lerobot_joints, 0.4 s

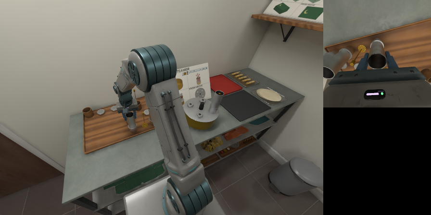R joints -6 28 6 106 -4 46 21, 543 94 961, 1 0 -100, 13 99 0, 48. Torso joints 530. Base. Head -23 44. Camera -1 118 1545, 66 -28 -70, -39 -92 0
{"j1.pos": -6.5, "j2.pos": 28.0, "j3.pos": 5.7, "j4.pos": 105.8, "j5.pos": -3.5, "j6.pos": 45.9, "j7.pos": 21.5, "grip.pos": 43, "t1.pos": 530.0, "forward.pos": 0.0, "left.pos": 0.0, "turn_left.pos": 0.0, "pan.pos": -23.1, "tilt.pos": 44.4}

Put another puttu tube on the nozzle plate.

{"j1.pos": -6.3, "j2.pos": 26.5, "j3.pos": 5.7, "j4.pos": 105.3, "j5.pos": -3.3, "j6.pos": 47.8, "j7.pos": 21.3, "grip.pos": 34, "t1.pos": 530.1, "forward.pos": 0.0, "left.pos": 0.0, "turn_left.pos": 0.0, "pan.pos": -23.1, "tilt.pos": 44.4}
